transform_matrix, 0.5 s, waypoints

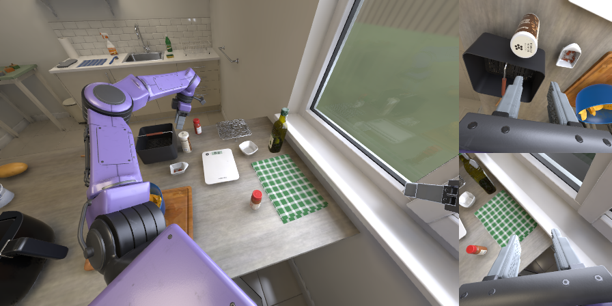R 483 -169 369, 60 24 -77, 37 -93 0, 50. L 443 620 213, -35 21 -91, -51 -86 0, 40. Base. Head 38 46. Camera 117 50 644, 54 43 -72, 62 -78 0
right matrix: 0.712 0.372 0.595 0.483 0.283 -0.928 0.242 -0.169 0.642 -0.004 -0.766 0.369; gripper: 0.050
left matrix: 0.786 -0.508 -0.352 0.443 -0.463 -0.861 0.209 0.620 -0.409 -0.002 -0.912 0.213; gripper: 0.040
base: 0.000 0.000 0.000
head: 0.669 0.803

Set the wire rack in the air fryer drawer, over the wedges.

right matrix: 0.719 0.368 0.590 0.480 0.283 -0.930 0.236 -0.169 0.635 -0.003 -0.772 0.370
left matrix: 0.789 -0.508 -0.346 0.438 -0.463 -0.861 0.209 0.622 -0.404 -0.005 -0.915 0.214
base: 0.032 -0.001 -0.060
head: 0.668 0.803
